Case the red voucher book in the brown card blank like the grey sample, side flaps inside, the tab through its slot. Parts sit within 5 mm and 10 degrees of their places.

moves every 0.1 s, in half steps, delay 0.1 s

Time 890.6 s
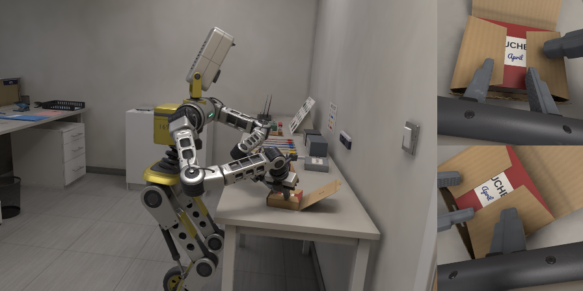C514 R573628581536580548581499441000e485602539 L567627596575559469462500408043e555583679

L496508486e494488484
L500510496e498490492
Le500496498
hold
L500512500
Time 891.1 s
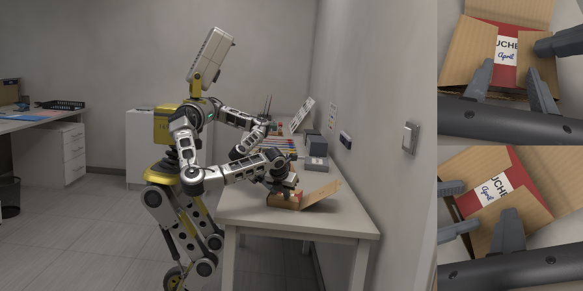C514 R573628581536580548581499441000e485602539 L567628593576557469462500407043e554580674

hold
R500504500502502502500
R500486486504506498500
R505468468508510494500
R527476443510516492500
R554500427512518490500
R572514426512518488500
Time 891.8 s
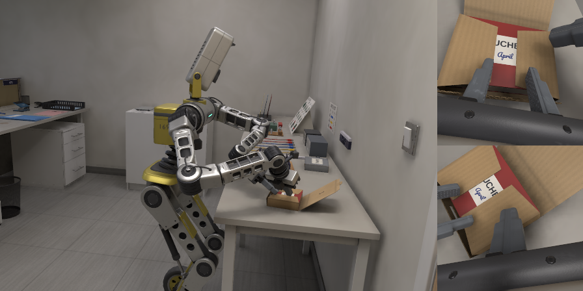C514 R577624572544575549575499434000e484601538 L567628593576557469462500407043e553580674

R578524434512520488500
R585532450510520488500
R589538466510518488500
R578534486508514490500
R562526504506512494500
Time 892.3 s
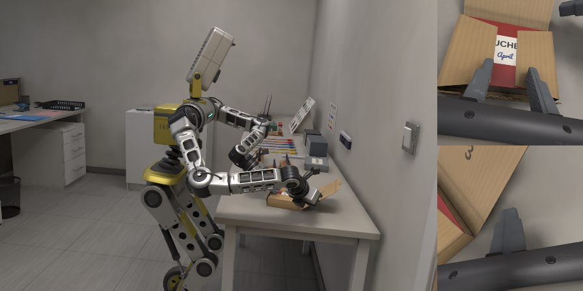C514 R597630559558565549564500424000e494605544 L567628593576557469462500407043e553580674

R543514523502508496500e529514527
R525504539500502498500
R505482534498492502500
R491464522494482506500
R486460514494480506500
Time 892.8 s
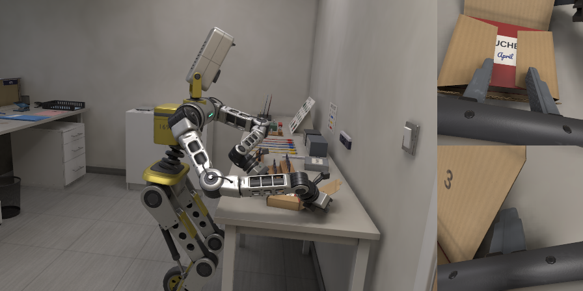C514 R606632565561562549562500422000e502607549 L567628593576557469462500407043e553580674

R482464514496478506500
R472466517494478506500
R463466519494478506525
R462472515494478506500
R464480509494478506534
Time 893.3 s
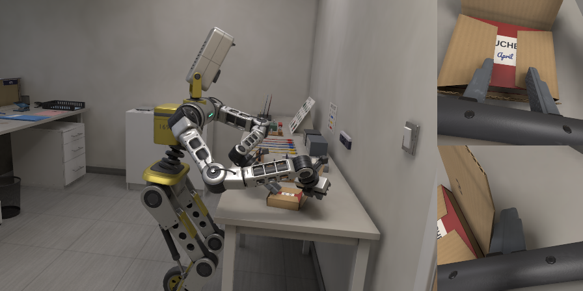C514 R598621569546569556578499438022e504601545 L567628593576557469462500407043e553580674

R466490509494478506500
R470498507494478506518
R480504505494480504500
R492508506496482504516
R496508510498482506500
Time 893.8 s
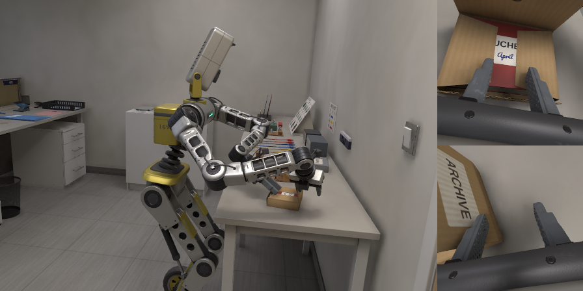C514 R591619572531574560589500454072e505598545 L567628593576557469462500407043e553580674

R498504516500482510515
R497502524500482510500
R495500530500484510500
R483496536500492512500
R471492539502498514500
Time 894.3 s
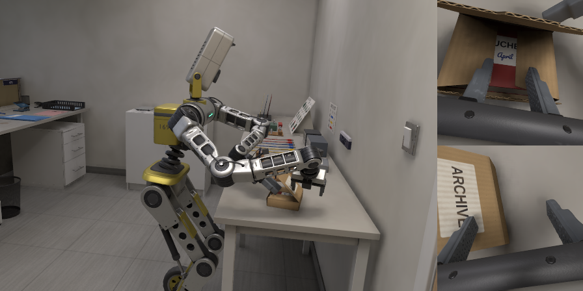C514 R589620577515576563595507469090e511596548 L567628593576557469462500407043e553580674

R467494537502500512500
R471496531502500510500 L500510502502498504500
R481500520 L502506504502492504500
R492504508 L502500506502486502496
R496504500 L502496504502490502500
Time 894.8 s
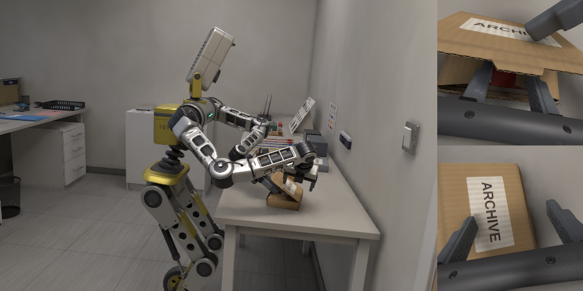C514 R582619585508577563594515469090e509598547 L567627594577558472466500406043e553581673

R498504500 L500492502500496502493
R498504500 L500490502
R498504500 L496490502
R498506502 L476492507502500502500
R496510502 L456494515502500504500e498482490
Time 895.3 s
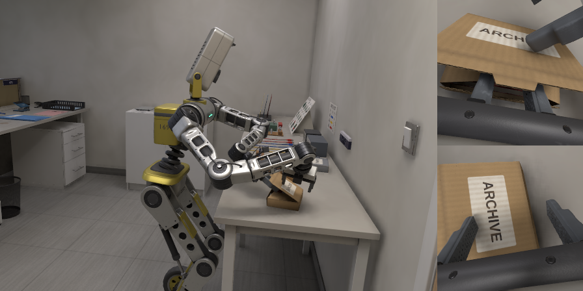C514 R582619586508577564594516469090e508598547 L566625594577559475469500405032e553580673

R492516502e492514504 L444498519502500508500e498476490
R490522504 L439504520504500510468e496488490
R490526504 L446508517504500512500
R492528502 L458510513504500514500
R494524502 L476508507504500512500
